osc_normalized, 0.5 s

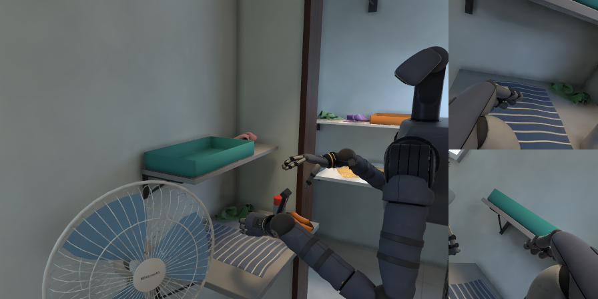R 453 -78 1051, 53 44 -72, 57 45 69, 96, tips 15 -12 123, 21 106 124, 4 106 125, -13 107 122, -28 104 102. L 495 145 930, 17 -81 -57, -99 -14 -10, 96, tips 15 12 123, 21 -106 124, 4 -106 125, -13 -107 122, -28 -104 102. Base. Camera 50 1109 1419, 52 -83 -21, -85 -53 0

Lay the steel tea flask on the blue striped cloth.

[0.101, -0.264, -0.011, -0.186, 0.215, -0.013, -1.00, 0.000, 0.000, 0.000, 0.000, 0.000, 0.000, 0.000, 0.000, 0.000, 0.000, 0.000, 0.000, 0.000, 0.000, 0.000, 0.074, -0.498, -0.228, -0.465, -0.013, 0.012, -1.00, 0.000, 0.000, 0.000, 0.000, 0.000, 0.000, 0.000, 0.000, 0.000, 0.000, 0.000, 0.000, 0.000, 0.000, 0.000, 0.000, 0.000, 0.000]
